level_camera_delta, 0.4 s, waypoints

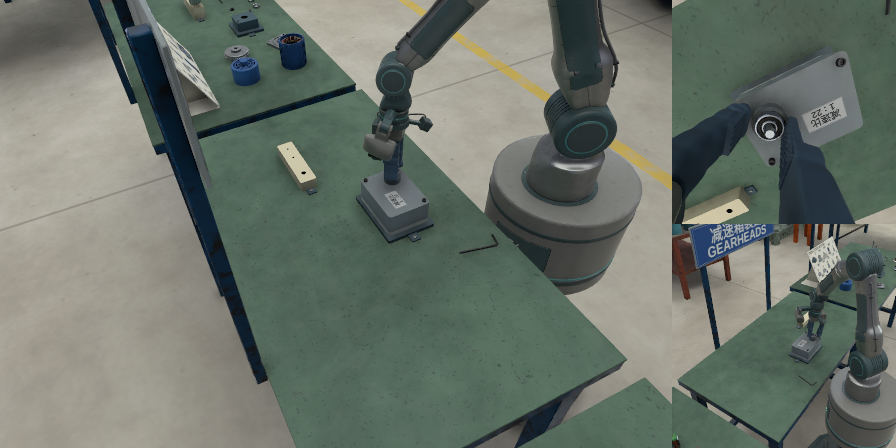R 80 796 933, -3 99 -11, -28 -11 -95, 38. Base. Camera 1717, -5 72 70, 100 6 0

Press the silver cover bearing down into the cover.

R501493504507500498500
